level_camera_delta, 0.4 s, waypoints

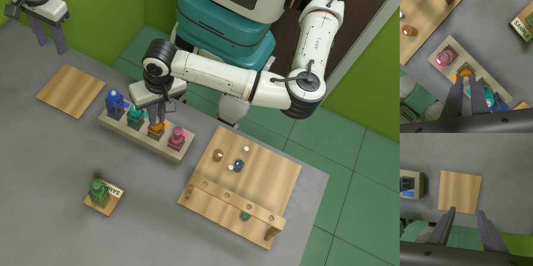R -290 819 666, 0 100 0, -90 0 44, 47. L -3 880 495, 0 100 0, -89 0 -46, 14. Base. Camera 1008, 11 88 46, 99 -13 0

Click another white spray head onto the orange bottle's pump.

R500500500500499500500 L501500500501500500511 B500500500
